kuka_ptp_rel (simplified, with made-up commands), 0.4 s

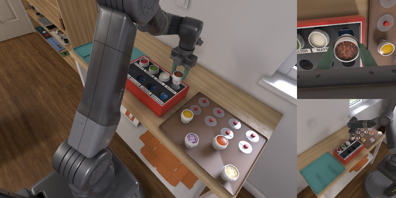R joints -16 40 73 0 68 16, 606 87 166, -1 0 -100, 0 -100 0, 52. Torso joints 492. Base. Camera 58 -218 689, 48 42 -77, 72 -69 7

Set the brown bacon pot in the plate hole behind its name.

PTP_REL {A1 -0.18, A2 0.90, A3 -0.17, A4 0.00, A5 -0.73, A6 0.18}
GRIP(42.4)
